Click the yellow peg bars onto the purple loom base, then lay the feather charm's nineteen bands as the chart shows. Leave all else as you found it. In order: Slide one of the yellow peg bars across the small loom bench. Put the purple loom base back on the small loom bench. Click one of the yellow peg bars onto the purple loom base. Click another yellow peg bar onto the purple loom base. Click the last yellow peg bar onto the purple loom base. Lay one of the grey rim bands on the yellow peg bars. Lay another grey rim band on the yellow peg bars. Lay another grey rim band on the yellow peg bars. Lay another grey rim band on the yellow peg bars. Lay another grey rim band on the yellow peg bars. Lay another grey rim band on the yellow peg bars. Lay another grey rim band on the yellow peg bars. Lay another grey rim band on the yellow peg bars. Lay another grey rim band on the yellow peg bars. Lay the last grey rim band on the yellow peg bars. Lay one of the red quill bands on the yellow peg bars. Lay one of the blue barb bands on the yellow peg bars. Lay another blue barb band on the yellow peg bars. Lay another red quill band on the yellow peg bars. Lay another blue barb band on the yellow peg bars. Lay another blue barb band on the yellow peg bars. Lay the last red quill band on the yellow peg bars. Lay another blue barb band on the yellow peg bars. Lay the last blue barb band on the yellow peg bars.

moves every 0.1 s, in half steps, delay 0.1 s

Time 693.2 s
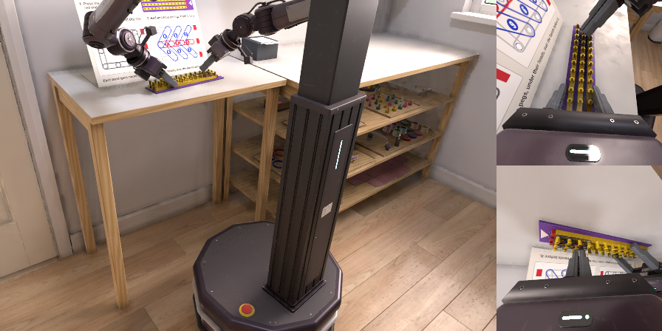C531 R469597569435574517475501403001e584522533 L445603547552568552571500429050e450517464

R502500499498462501500
R502500499499462498500
R502500499499466498500
R507500500500480500500
R514500500500492500500
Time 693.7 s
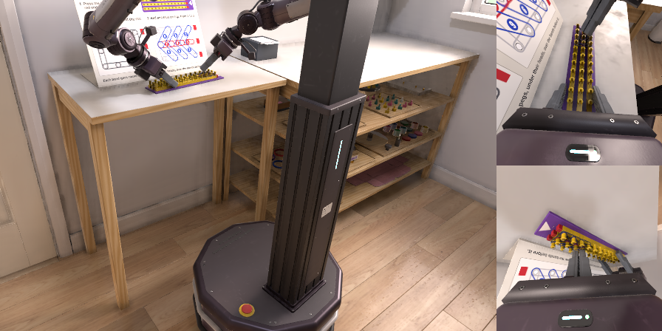C531 R469597569433574497504500400001e584522544 L445603547552568552571500429050e450517464

R517498501
R517498504
R518502503
R518504503
R511504503
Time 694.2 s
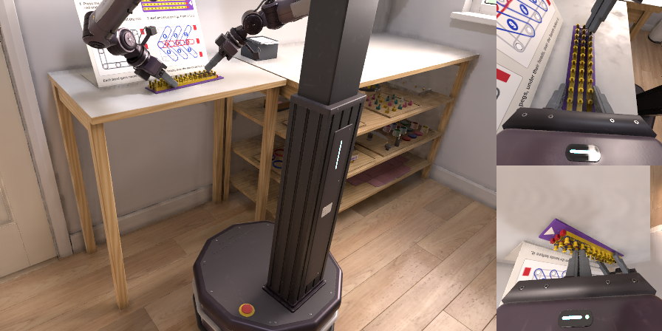C531 R473597569433574496506500400001e587521545 L445603547552568552571500429050e450517464

R503506501
R498506497
R497506495
R499504494
R502502492
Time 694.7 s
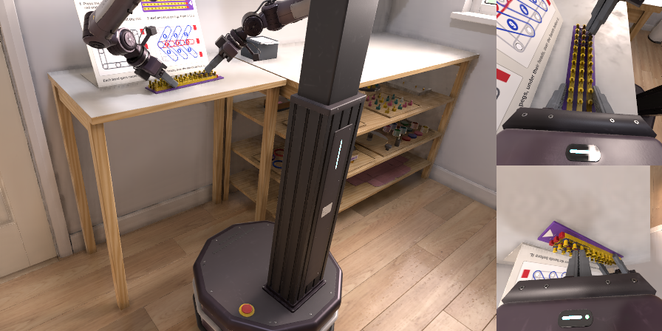C531 R472598568433574496505500400001e586521544 L445603547552568552571500429050e450517464

R503500489
R502498487
R502498485
R503500482
R505500478
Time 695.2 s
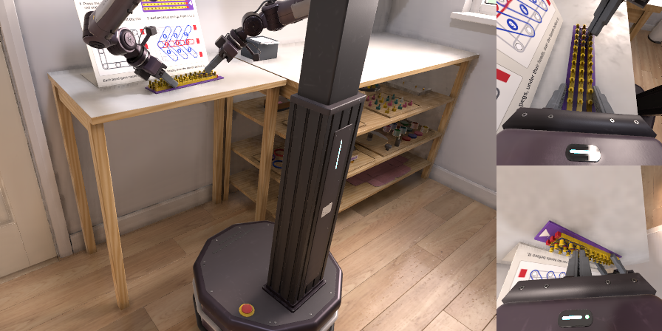C531 R473597566433574497505500400001e587521543 L445603547552568552571500429050e450517464

R507500481
R507506489
R507512496
R505510504
R502506511
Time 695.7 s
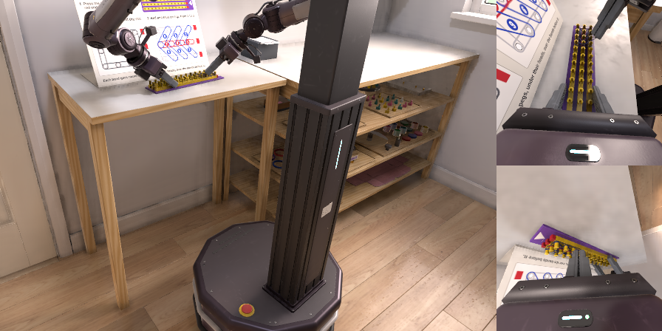C531 R473598565433574497505500400001e588521542 L445603547552568552571500429050e450517464

R504502510
hold
hold
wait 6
R503502501499500498507
hold
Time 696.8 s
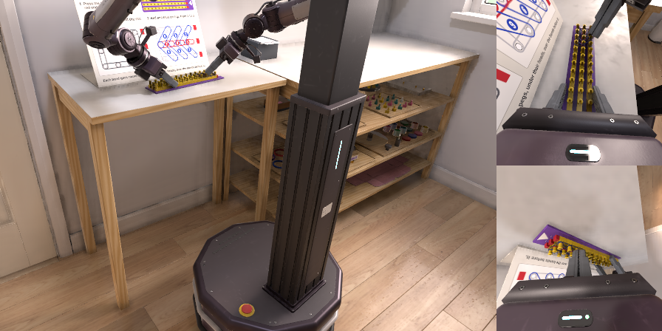C531 R473598566433574496505500400001e587521543 L445603547552568552571500429050e450517464

hold
hold
hold
R504500500
R503494501
R503488501
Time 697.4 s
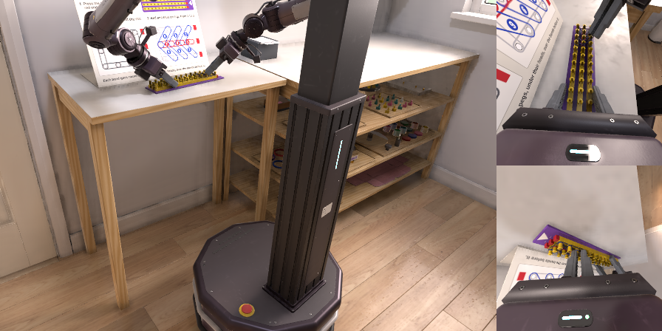C531 R473598566433574496506500400006e587521543 L445603547552568552571500429050e450517464

R503484501500500500507
R502478499500500500500
R501480497
R499488498
hold
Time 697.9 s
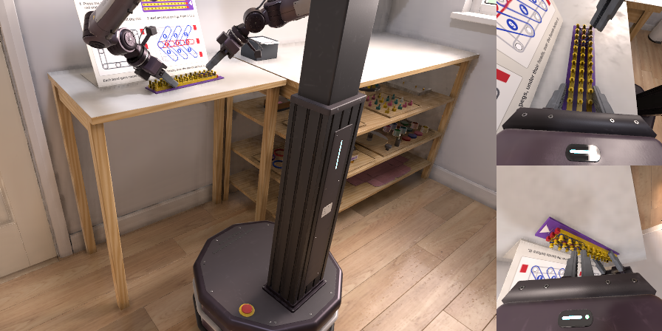C531 R474594566433574496506500400010e589520543 L445603547552568552571500429050e450517464

hold
hold
hold
hold
hold
hold
R499500498
hold
R499500498
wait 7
R498500501502502499500
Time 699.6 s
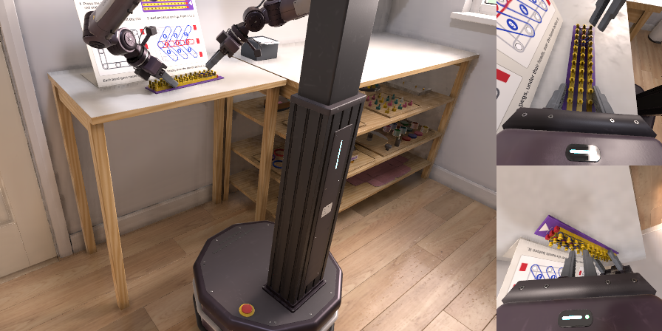C531 R474593566433574496505500400013e589521543 L445603547552568552571500429050e450517464

R496500500502510492500
R494500501502520485500
R489500505503534475500
R485500507504544465500
R487500506504548460500
